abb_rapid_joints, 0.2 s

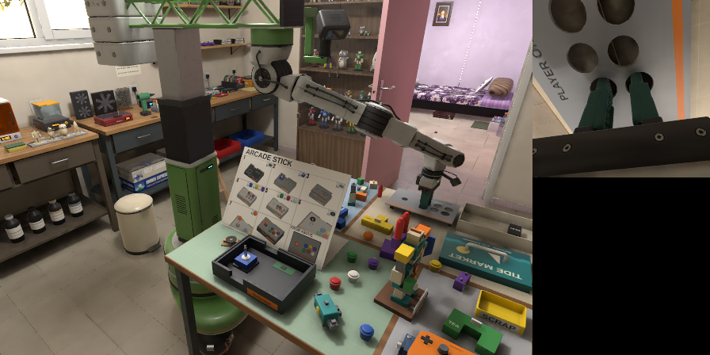R joints 4 75 -111 48 -88 64 58, 874 241 35, 0 0 -100, -22 -98 0, 24. Torso joints 512. Base. Camera 903 -1016 686, -46 78 -43, 86 50 -1
MoveAbsJ [4.2,74.5,-111.0,47.6,-87.9,64.1,58.5], vmax, fine, tool0;
g_MoveTo 23.7;
Set_torso [512.2];
Set_base [0.0,0.0,0.0];

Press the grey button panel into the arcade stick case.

MoveAbsJ [4.9,75.6,-111.0,49.6,-87.9,64.7,59.5], vmax, fine, tool0;
g_MoveTo 0.1;
